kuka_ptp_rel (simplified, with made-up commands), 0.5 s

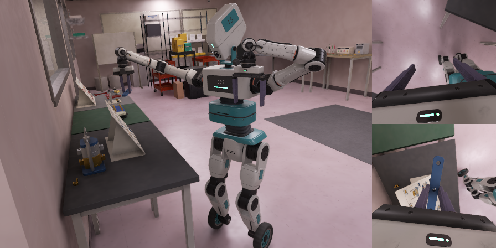R joints 145 72 -123 63 -86 115 124, 382 -610 1159, -1 0 -100, -69 72 1, 30. L joints 152 61 -115 118 129 -104 55, 312 276 1173, 0 0 -100, 0 -100 0, 128. Torso joints 382. Base. Camera 1404 916 1498, -68 -66 -32, -68 73 -7

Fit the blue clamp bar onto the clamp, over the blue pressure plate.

R: PTP_REL {A1 -0.50, A2 -0.51, A3 0.02, A4 -0.47, A5 0.25, A6 -0.21, A7 -0.03}
R: GRIP(17.6)
L: PTP_REL {A1 -0.34, A2 -0.06, A3 -0.18, A4 -0.35, A5 -0.28, A6 0.09, A7 -0.38}
SET_base({forward 17.4, left 0.1, turn_left 2.53})
